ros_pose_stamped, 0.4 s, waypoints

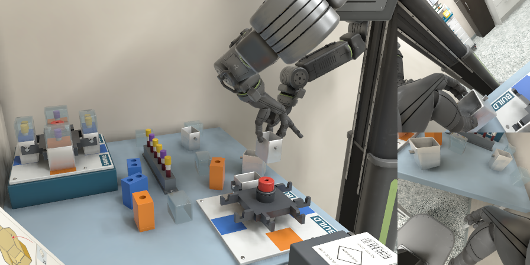R 119 -128 838, -39 22 -90, 92 1 -39, 81, tips 13 -10 103, 18 89 104, 3 90 105, -11 90 102, -24 88 86. L 218 129 956, 1 -1 -100, 93 38 0, 34, tips 13 -14 105, 20 -61 106, 6 -61 105, -8 -34 48, -18 -34 43. Base. Camera 383 956 1287, 1 -93 -36, -100 -1 0
right_pose: {position: {x: 0.1191, y: -0.1283, z: 0.8377}, orientation: {x: -0.701, y: -0.675, z: 0.064, w: 0.219}}
right_gripper: {position: 0.0806}
right_thumb: {thumb_x: 0.0126, thumb_y: -0.0104, thumb_z: 0.1033}
right_index: {index_x: 0.0177, index_y: 0.0890, index_z: 0.1043}
right_middle: {middle_x: 0.0033, middle_y: 0.0896, middle_z: 0.1053}
right_ring: {ring_x: -0.0105, ring_y: 0.0899, ring_z: 0.1022}
right_little: {little_x: -0.0236, little_y: 0.0879, little_z: 0.0857}
left_pose: {position: {x: 0.2185, y: 0.1288, z: 0.9560}, orientation: {x: 0.557, y: 0.830, z: -0.002, w: 0.006}}
left_gripper: {position: 0.0343}
left_thumb: {thumb_x: 0.0126, thumb_y: -0.0142, thumb_z: 0.1046}
left_index: {index_x: 0.0203, index_y: -0.0610, index_z: 0.1055}
left_middle: {middle_x: 0.0058, middle_y: -0.0612, middle_z: 0.1052}
left_ring: {ring_x: -0.0081, ring_y: -0.0344, ring_z: 0.0479}
left_little: {little_x: -0.0181, little_y: -0.0345, little_z: 0.0434}
base: {forward: 0.0000, left: 0.0000, turn_left: 0.000}

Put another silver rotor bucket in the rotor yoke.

right_pose: {position: {x: 0.1187, y: -0.1280, z: 0.8378}, orientation: {x: -0.701, y: -0.675, z: 0.064, w: 0.219}}
right_thumb: {thumb_x: 0.0125, thumb_y: -0.0103, thumb_z: 0.1033}
left_pose: {position: {x: 0.1812, y: 0.2301, z: 0.9502}, orientation: {x: 0.561, y: 0.828, z: 0.002, w: 0.002}}
left_gripper: {position: 0.0198}
left_thumb: {thumb_x: 0.0147, thumb_y: -0.0397, thumb_z: 0.0975}
left_index: {index_x: 0.0187, index_y: -0.0470, index_z: 0.1023}
left_middle: {middle_x: 0.0050, middle_y: -0.0480, middle_z: 0.1010}
left_ring: {ring_x: -0.0081, ring_y: -0.0350, ring_z: 0.0472}
left_little: {little_x: -0.0181, little_y: -0.0355, little_z: 0.0424}
